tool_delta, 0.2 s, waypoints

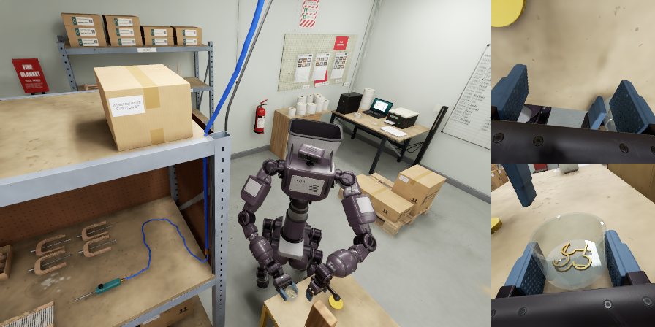R 329 1316 759, 47 1 -88, -88 1 -47, 66. L 456 1266 741, 0 100 -1, -87 0 -49, 94. Camera 2113, 3 54 84, 100 -6 0

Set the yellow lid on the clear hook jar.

R500500499500499500483 L531459509500500500500
